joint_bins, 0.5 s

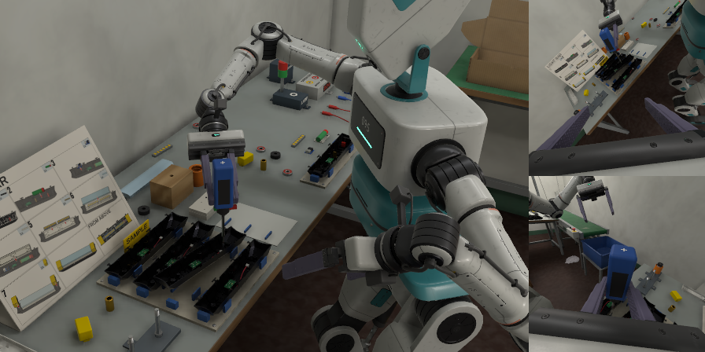R joints 105 44 -113 102 -19 34 -75, 467 14 216, 2 89 -45, 100 -2 0, 42. L joints -21 69 63 112 120 -98 117, 350 381 288, 41 -62 -67, -91 -24 -34, 128. Torso joints 325. Base. Camera 641 1219 1009, -18 -84 -52, -98 20 3

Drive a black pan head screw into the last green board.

104 84 132 104 132 109 118 63 128 128 128 129 128 128 128 255 128 128 128 128
